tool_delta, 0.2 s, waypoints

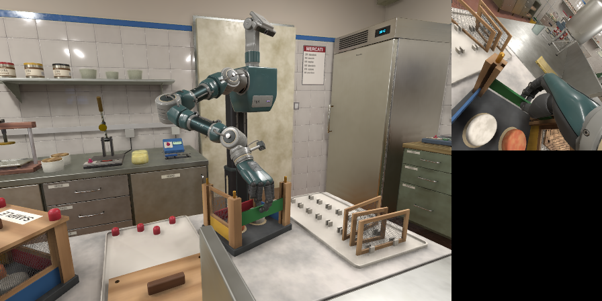R 99 298 649, 1 100 -8, 58 -8 -81, 1, tips 15 39 124, 24 55 125, 6 55 125, -10 43 56, -22 41 51. Base. Camera 406, 0 19 98, 100 2 0

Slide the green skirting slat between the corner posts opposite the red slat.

R502498526500500500499t501511497i499495498m500494497r500499500l501499500
